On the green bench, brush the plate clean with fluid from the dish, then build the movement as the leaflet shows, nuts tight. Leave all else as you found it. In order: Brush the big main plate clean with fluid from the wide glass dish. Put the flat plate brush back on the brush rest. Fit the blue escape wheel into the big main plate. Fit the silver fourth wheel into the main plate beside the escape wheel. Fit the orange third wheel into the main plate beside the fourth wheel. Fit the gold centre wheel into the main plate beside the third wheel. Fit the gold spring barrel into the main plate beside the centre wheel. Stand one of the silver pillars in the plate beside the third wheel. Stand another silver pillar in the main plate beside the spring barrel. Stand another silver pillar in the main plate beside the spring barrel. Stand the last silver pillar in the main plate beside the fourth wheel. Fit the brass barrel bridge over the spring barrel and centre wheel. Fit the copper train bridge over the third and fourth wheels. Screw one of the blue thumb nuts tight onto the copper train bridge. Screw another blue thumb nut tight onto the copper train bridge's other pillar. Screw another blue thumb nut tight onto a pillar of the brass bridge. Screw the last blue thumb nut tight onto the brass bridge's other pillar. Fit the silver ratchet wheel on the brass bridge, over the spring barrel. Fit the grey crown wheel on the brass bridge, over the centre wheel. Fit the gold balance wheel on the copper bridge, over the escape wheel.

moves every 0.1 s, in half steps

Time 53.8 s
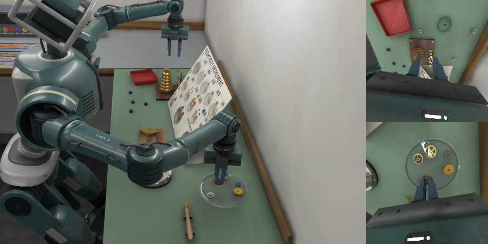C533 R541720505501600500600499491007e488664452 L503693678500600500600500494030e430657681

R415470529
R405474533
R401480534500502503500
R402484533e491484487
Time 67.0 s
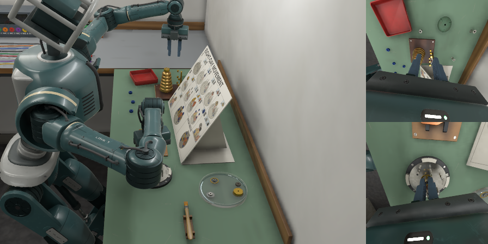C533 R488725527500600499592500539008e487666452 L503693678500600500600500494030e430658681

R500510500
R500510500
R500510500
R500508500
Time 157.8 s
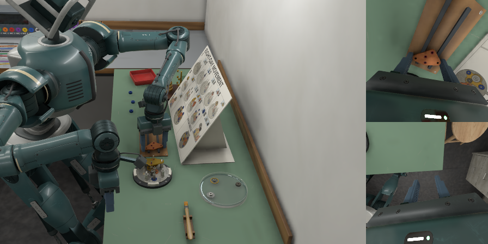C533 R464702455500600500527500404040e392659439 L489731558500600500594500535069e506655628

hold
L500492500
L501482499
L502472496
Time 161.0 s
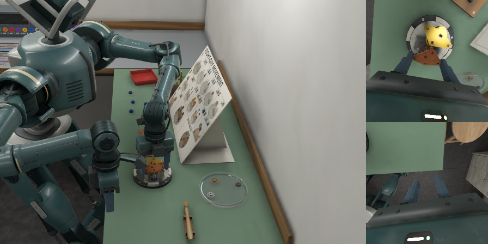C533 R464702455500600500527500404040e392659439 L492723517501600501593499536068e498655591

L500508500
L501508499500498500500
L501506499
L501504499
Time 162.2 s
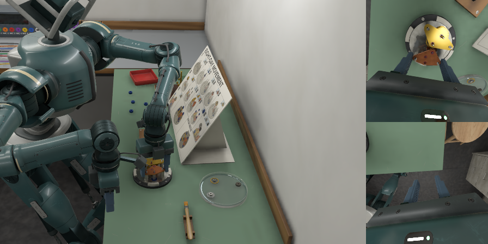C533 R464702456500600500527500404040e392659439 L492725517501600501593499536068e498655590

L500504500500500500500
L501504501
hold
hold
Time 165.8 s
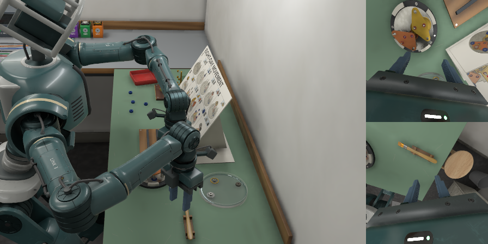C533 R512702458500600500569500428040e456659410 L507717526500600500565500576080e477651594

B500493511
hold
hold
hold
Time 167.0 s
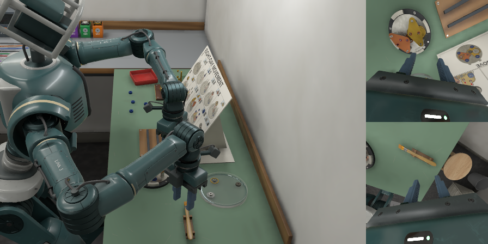C533 R513702459500600500571500429040e458659409 L503713535501600500552499586050e475648604

L464490593501454501500e471478589
L461494596500450503500e462480592
L461498596499450501500e457490592
L462502598500452500500e450494590
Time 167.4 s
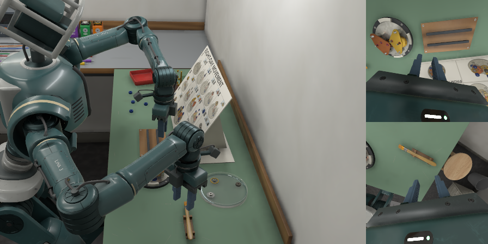C533 R513702459500600500571500429040e458659409 L495711556500600500517500599026e466645625

L464502596501452501500e444494584
L462502595501452501500e439498581
L461504596501452501500e432500577
L462506595501452501500
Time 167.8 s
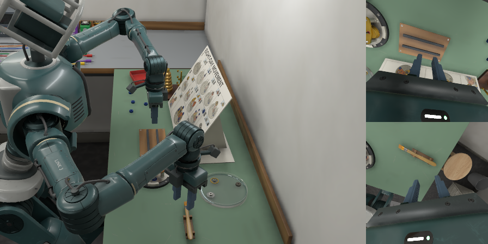C533 R513702459500600500571500429040e458659409 L488711575500600500485500599026e453644643

L462508595500454503500
L462508595500454500500
L462510595500452500500
L462512595501452501500
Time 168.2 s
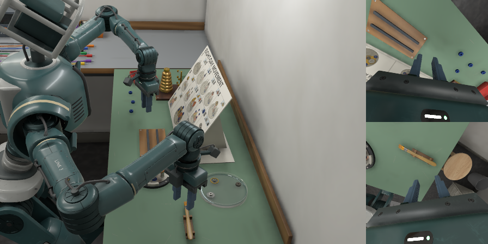C533 R513702459500600500571500429040e458659409 L479713596500600500450501587026e433648658

L464514593501454501500e402518541
L464516596500454500500
L464518593500454500500
L465520592501454501500
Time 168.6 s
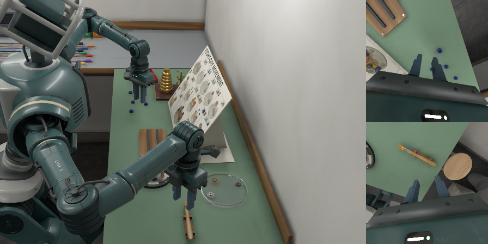C533 R513702459500600500571500429040e459659409 L470717620500600499420501560026e411655666

L464524591501454501500
L467530582501458501500
L473532568500464500500
L484528547501476499500
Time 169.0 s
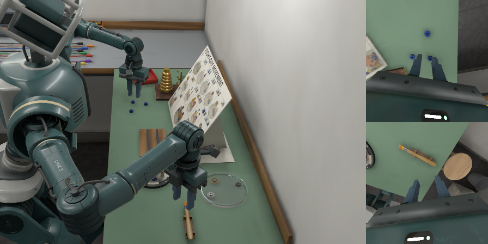C533 R513702459500600500571500429040e458659409 L463723638500600499405500531026e394661667

L491522525503490500500
L498512510501496501500
L501506501
hold
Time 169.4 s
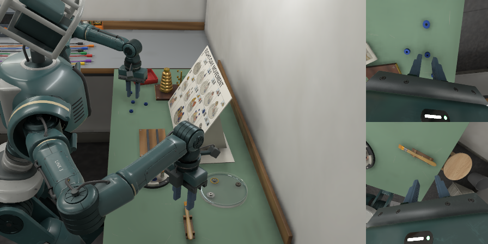C533 R513702459500600500571500429040e459659409 L462727641500600500403500526026e392662667

hold
L500500500
hold
hold
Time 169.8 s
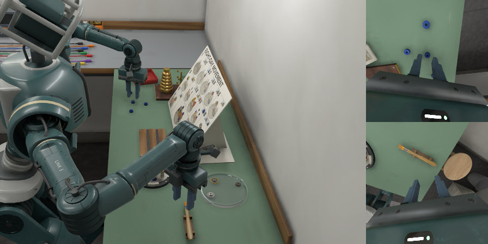C533 R513702459500600500571500429040e459659409 L462727641500600500403500526026e392662667

L500512500
L497524500
L499528501
L499526501
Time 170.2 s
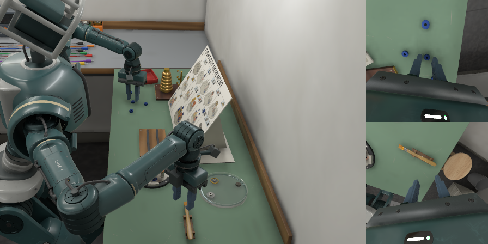C533 R513702459500600500571500429040e459659409 L461731641500600500403500526026e392662667

L500516500
L500506500
L500502500
hold
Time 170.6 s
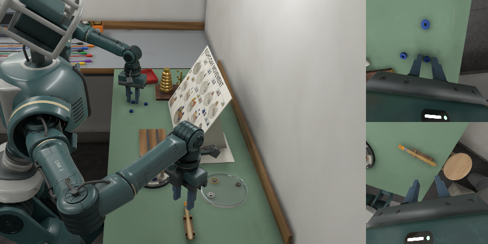C533 R513702459500600500571500429040e459659409 L461733641500600500404500526026e392663667

L500500500500500500481
hold
hold
hold
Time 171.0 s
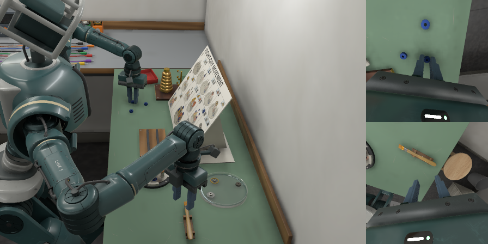C533 R513702459500600500571500429040e459659409 L461733641500600500404500526015e393663667

hold
hold
L500488500
L500474500
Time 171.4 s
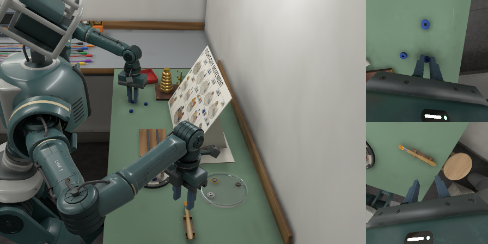C533 R513702459500600500571500429040e459659409 L461733641500600500404500526015e392663667

L500470500
L500470497
L505470487
L508468473
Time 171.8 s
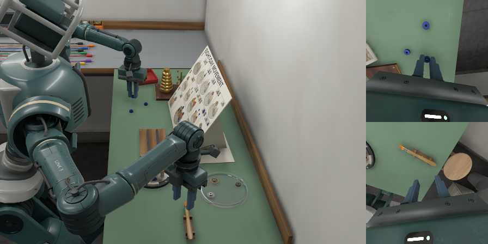C533 R513702459500600500571500429040e459659409 L462725640500600500403500526015e392662667

L516466447
L523466422e561472501
L526470408e579464497
L528476401e590458491
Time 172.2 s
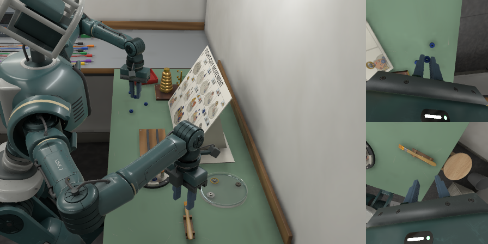C533 R513702459500600500571500429040e458659409 L466718625500600500403500526015e405657667

L528480401e597462481
L529482399
L529484396
L529486399
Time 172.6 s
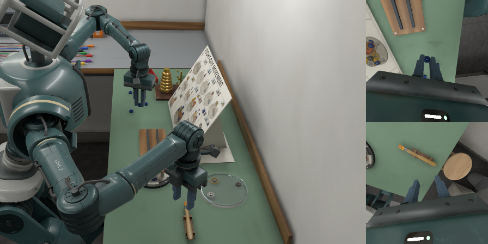C533 R513702459500600500571500429040e458659409 L473714602500600500404500526015e427649661

L531488398500500500500
L531490398e596472436
L532490397e589474428
L531492398e581482422
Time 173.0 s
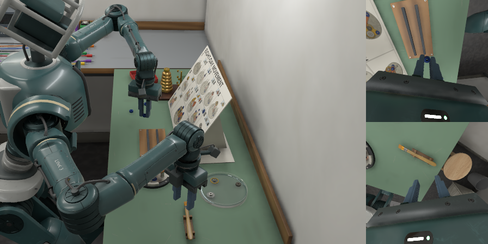C533 R513702459500600500571500429040e458659409 L480711579500600501403500526015e449643646

L531494398e575488417
L531494398e567492413
L531498398e559494410
L531500398
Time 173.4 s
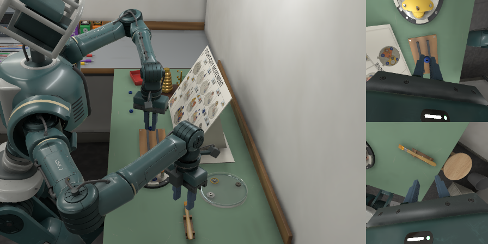C533 R513702459500600500571500429040e458659409 L486710556500600501404500526015e465641626

L529500396
L531502395
L532508397
L531514401500500497500
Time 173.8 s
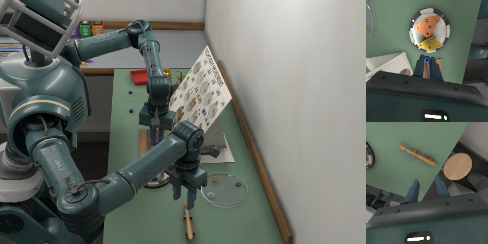C533 R513702459500600500571500429040e458659409 L493711533500600501403500526015e473643604

L527522415e515516410
L522528433e508518430
L516530461e504518461
L508528485
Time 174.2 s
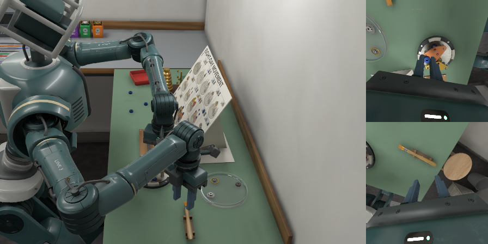C533 R513702459500600500571500429040e458659409 L497717518501600501403500526015e476647588

L503518497
hold
hold
hold
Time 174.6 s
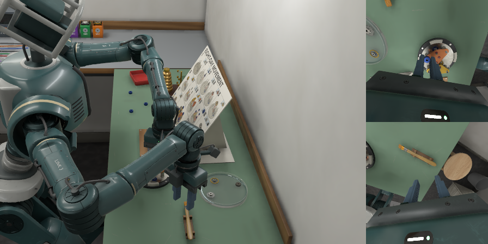C533 R513702459500600500571500429040e458659409 L498719518501600501403501526015e476648587

hold
hold
hold
L500502503
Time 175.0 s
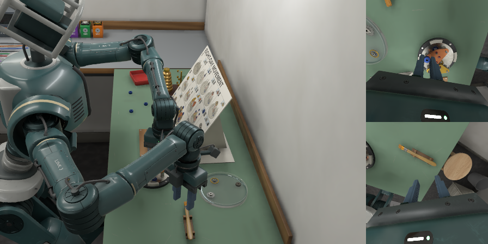C533 R513702459500600500571500429040e458659409 L498719518501600501404501526015e476648588

L500504508
L501506510
L501506510
L501508507
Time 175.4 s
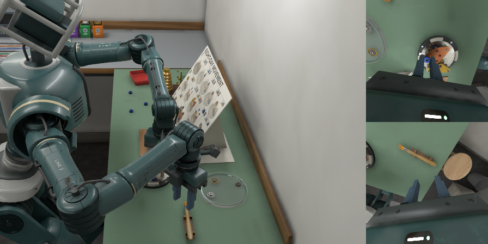C533 R513702459500600500571500429040e458659409 L498720520501600501403501526015e476649589

L500508503
L499508499
L499508499
L500506500
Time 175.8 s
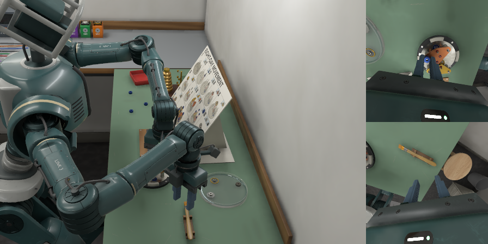C533 R513702459500600500571500429040e458659409 L498722520501600501404501526015e476650589

L500504500
hold
hold
L500502500500546500500
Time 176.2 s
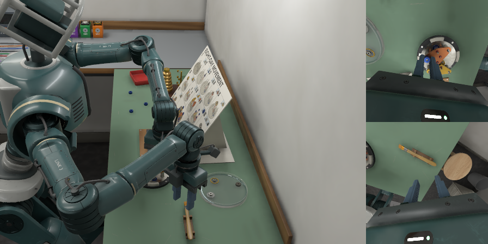C533 R513702459500600500571500429040e458659409 L498722520501600501404501526015e476650589

L500502500500592500500
L500502500500610500500e501510501
L500502500500612500500
L500502500500612500500
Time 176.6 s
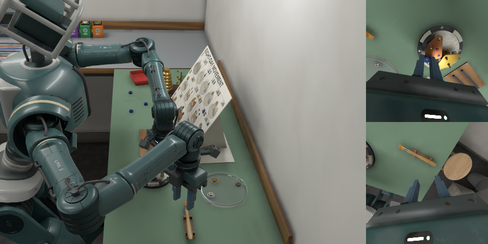C533 R513702459500600500571500429040e458659409 L498722520501600500448500586015e476652590

L500502500501612501500e500506503
L500502500501614501500
L500502500500612500500
L500502500500610500500e501510501
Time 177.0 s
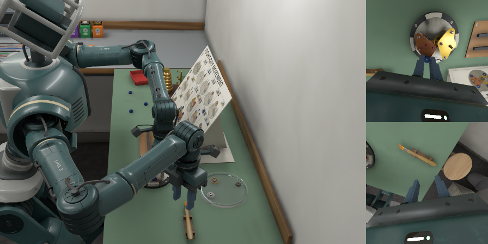C533 R513702459500600500571500429040e458659409 L498722520501600500520499598015e477655591

L501502501500612500500
L501502501500612500500e501506499
L501502501500610500500
L501502501501612499500
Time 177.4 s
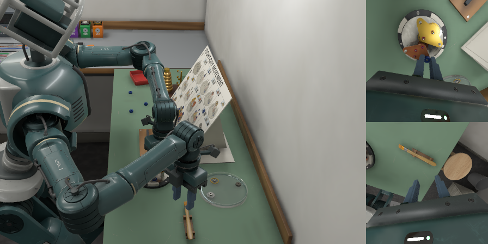C533 R513702459500600500571500429040e458659409 L498722520501600500591499541015e477656591

L501502501501612499500e500504500
L501502501500612500500
L501502501500612500500
L503502500501610499500e500500497
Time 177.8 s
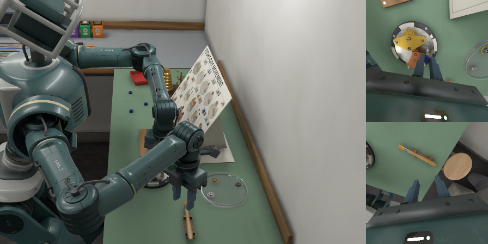C533 R513702459500600500571500429040e458659409 L498722520500600500591500458014e477658591

L503502500501610499500
L503502500501610499500
L501502499500610500500
L501502499500612500500e500504500
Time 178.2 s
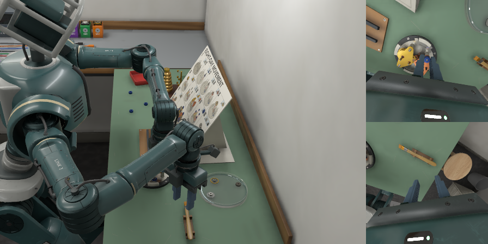C533 R513702459500600500571500429040e458659409 L498722520501600501530500405014e477659591

L501502499500612500500
L501502499500612500500e500500497
L501502499500610500500
L500502500500610500500
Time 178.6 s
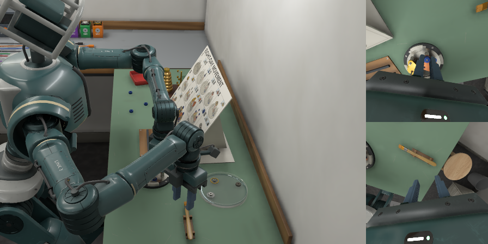C533 R513702459500600500571500429040e459660409 L498722520500600501448501415014e477659591

L500502500500602500500e500498500
L500502500500566500500
hold
hold
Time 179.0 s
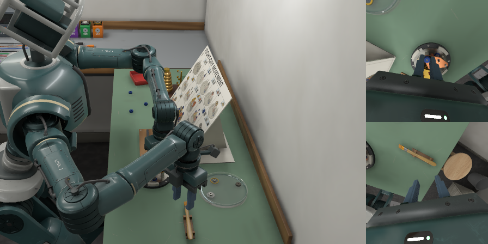C533 R513702459500600500571500429040e458659409 L498722520501600500413501450014e477659591

hold
L500502500500450500510
L500500500500400500507
L500500500500382500500
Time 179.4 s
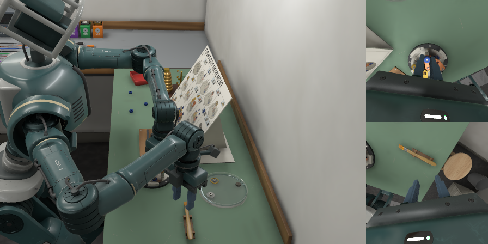C533 R513702459500600500571500429040e458659409 L498722520500600500437501422014e477659591

L500500500500380500500e500494497
L501500501500382500500
L501500501500380500500
L500500500500380500500e500494497
